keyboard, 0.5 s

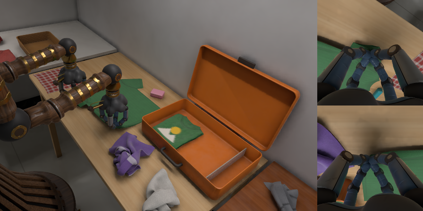R -148 816 885, 0 100 0, 11 0 99, 4, tips 0 -14 175, 9 -1 172, 0 10 173, -11 2 173. L -381 799 1067, 0 100 0, -93 0 -36, 5, tips 0 14 174, 9 1 172, 1 -11 173, -10 0 172. Base. Camera 850, 5 61 79, 100 -8 0

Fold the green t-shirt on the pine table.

R> d10 r13 w8 x4 L> d15 r28 w11 e4 x5
